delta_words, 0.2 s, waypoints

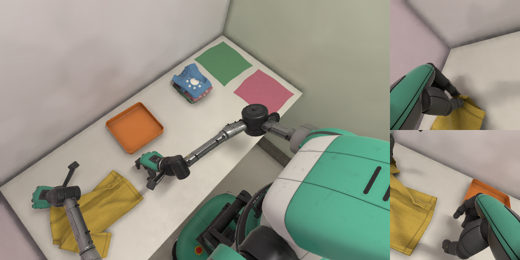R -115 893 269, -26 95 -16, -71 -7 70, 29, tips 15 16 124, 15 78 125, 7 43 74, -10 40 66, -22 39 60. L -453 946 180, -12 99 1, 99 12 -11, 0, tips 15 -38 126, 16 -52 126, 7 -45 63, -10 -43 56, -22 -42 51. Base. Camera 992, 9 88 46, 100 -10 0

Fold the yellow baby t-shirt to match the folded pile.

Rt500500500i500500500m500500500r500500500l500500500 L left 7 down 3 away 9 cw 4 tipleft 2t505465482i507533482m500500500r500500500l500500500 B500500500
